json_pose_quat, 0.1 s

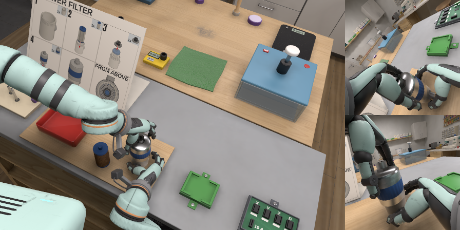R 482 54 36, 49 69 -53, 81 -58 0, 64, tips 13 1 104, 18 77 106, 3 77 105. L 490 68 105, 0 0 -100, -91 41 0, 73, tips 17 4 105, 16 -84 105, 2 -81 105. Base. Camera 126 -155 778, 58 22 -78, 47 -88 10
{"right": {"position": [0.482, 0.054, 0.036], "rotation": [0.223, -0.778, -0.399, -0.431], "gripper": 0.064, "thumb": [0.013, 0.001, 0.104], "index": [0.018, 0.077, 0.106], "middle": [0.003, 0.077, 0.105]}, "left": {"position": [0.490, 0.068, 0.105], "rotation": [0.001, 0.544, -0.839, -0.002], "gripper": 0.073, "thumb": [0.017, 0.004, 0.105], "index": [0.016, -0.084, 0.105], "middle": [0.002, -0.081, 0.105]}, "base": [0.000, 0.000, 0.000]}

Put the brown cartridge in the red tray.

{"right": {"position": [0.465, 0.029, 0.053], "rotation": [0.223, -0.779, -0.399, -0.430], "gripper": 0.080, "thumb": [0.013, -0.009, 0.104], "index": [0.018, 0.086, 0.105], "middle": [0.003, 0.090, 0.105]}, "left": {"position": [0.489, 0.070, 0.143], "rotation": [0.011, 0.549, -0.835, 0.008], "gripper": 0.081, "thumb": [0.014, 0.010, 0.104], "index": [0.018, -0.090, 0.105], "middle": [0.003, -0.089, 0.105]}}
